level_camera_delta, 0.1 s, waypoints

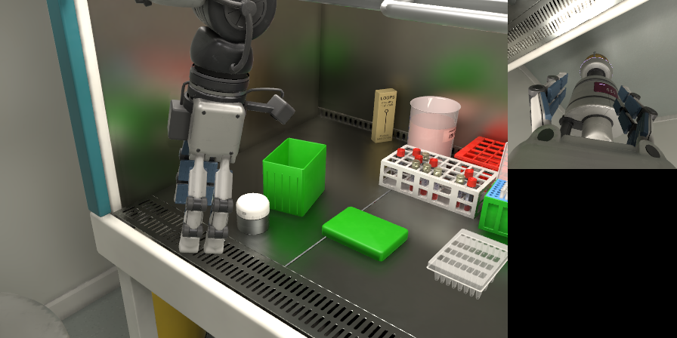R -77 344 537, -20 98 -3, 18 0 -98, 95. Camera 562, -1 46 89, 100 3 0

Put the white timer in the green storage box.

R520590540497478528487
